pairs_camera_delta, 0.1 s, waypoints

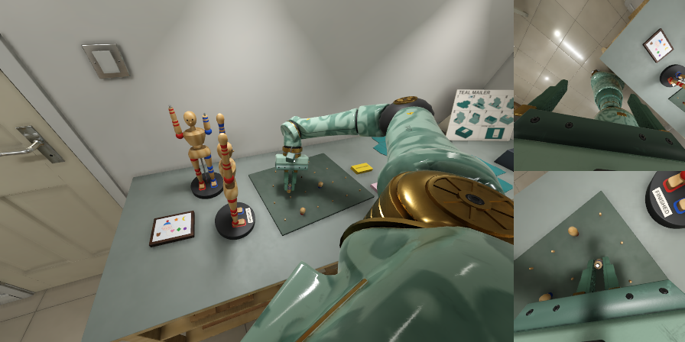R 122 60 657, -2 95 31, -100 -2 1, 14. L -383 119 123, 0 74 67, 70 -48 53, 110. Base. Head -46 42. Camera 552, 0 -74 -67

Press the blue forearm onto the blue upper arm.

R: position x=-33 y=-38 z=-24 rotation rx=+0.0 ry=+4.8 rz=+4.4 grip=-14 | L: position x=+0 y=+0 z=+0 rotation rx=+0.1 ry=+0.0 rz=+0.0 | base forward=+0 left=+0 turn_left=+0.0 | head pan=+0.4 tilt=+0.1
